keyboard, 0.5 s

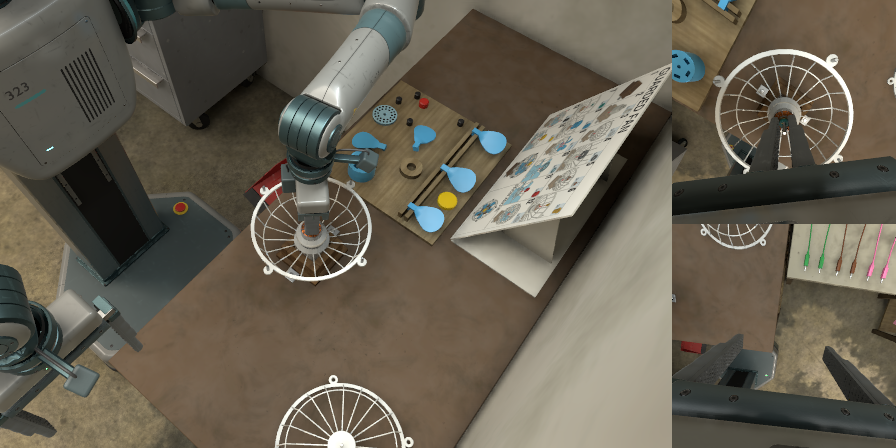R -295 716 164, 0 100 0, -63 0 -78, 128. L -19 831 471, -1 100 0, 8 0 -100, 15. Base. Camera 952, 3 87 49, 100 -3 0

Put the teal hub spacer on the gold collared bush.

L> z15
